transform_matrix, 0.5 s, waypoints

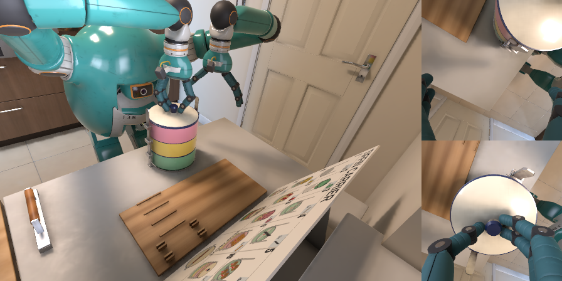R 381 -5 986, 1 0 -100, -86 -51 -1, 21, tips 0 -19 145, 12 19 146, -12 19 146. L 379 143 985, 1 -1 -100, -87 -49 0, 126, tips 0 91 135, 12 -90 136, -12 -91 136. Camera 862 -325 1283, -58 58 -57, 64 76 12
right matrix: 0.508 -0.861 0.010 0.381 -0.861 -0.508 -0.001 -0.005 0.005 -0.008 -1.000 0.986; gripper: 0.021; thumb: 0.000 -0.019 0.145; index: 0.012 0.019 0.146; middle: -0.012 0.019 0.146
left matrix: 0.494 -0.869 0.009 0.379 -0.869 -0.494 -0.007 0.143 0.011 -0.005 -1.000 0.985; gripper: 0.126; thumb: 0.000 0.091 0.135; index: 0.012 -0.090 0.136; middle: -0.012 -0.091 0.136

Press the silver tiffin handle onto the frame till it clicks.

right matrix: 0.570 -0.821 0.010 0.382 -0.821 -0.570 0.001 -0.026 0.005 -0.009 -1.000 1.028; gripper: 0.035; thumb: 0.000 -0.026 0.146; index: 0.012 0.026 0.147; middle: -0.012 0.025 0.147
left thumb: 0.000 0.091 0.134; index: 0.012 -0.091 0.136
